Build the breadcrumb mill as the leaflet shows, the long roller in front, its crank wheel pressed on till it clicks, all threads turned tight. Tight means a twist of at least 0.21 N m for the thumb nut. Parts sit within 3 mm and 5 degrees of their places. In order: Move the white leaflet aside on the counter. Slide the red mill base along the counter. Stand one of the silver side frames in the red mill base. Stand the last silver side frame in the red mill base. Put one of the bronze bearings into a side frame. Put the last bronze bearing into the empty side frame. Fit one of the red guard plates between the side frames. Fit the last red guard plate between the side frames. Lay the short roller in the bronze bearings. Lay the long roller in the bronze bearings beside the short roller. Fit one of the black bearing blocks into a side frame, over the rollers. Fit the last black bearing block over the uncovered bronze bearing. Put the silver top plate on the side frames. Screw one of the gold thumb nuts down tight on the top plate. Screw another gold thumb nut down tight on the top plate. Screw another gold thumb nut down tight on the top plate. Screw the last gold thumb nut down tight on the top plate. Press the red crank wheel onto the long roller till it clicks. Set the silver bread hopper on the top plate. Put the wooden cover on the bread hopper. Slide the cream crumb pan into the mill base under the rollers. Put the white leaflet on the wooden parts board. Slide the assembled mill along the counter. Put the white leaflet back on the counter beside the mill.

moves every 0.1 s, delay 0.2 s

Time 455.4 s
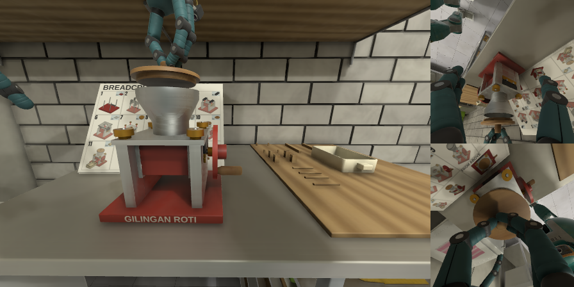C514 R479477322494599491585501448005t500483645i512498643m488514646e550439303 L437495292535591524443500583126t500575646i512426646m488426647e377449215 E480514

hold
R500501500501500500500
R500502500503499500500
R500502500503499500500
R500501499
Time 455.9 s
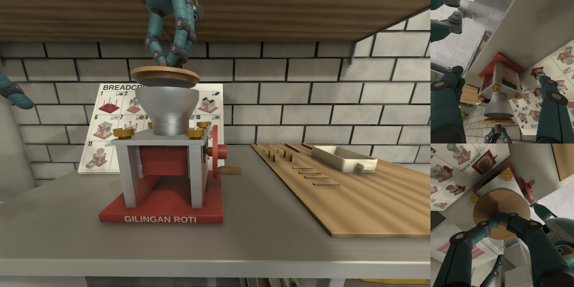C514 R479478322494600493586501448005t500483645i512498643m488514646e550439303 L437495292535591524443500583126t500575646i512426646m488426647e377449215 E480514

R500502500
R500504500
R500505500
R501505500
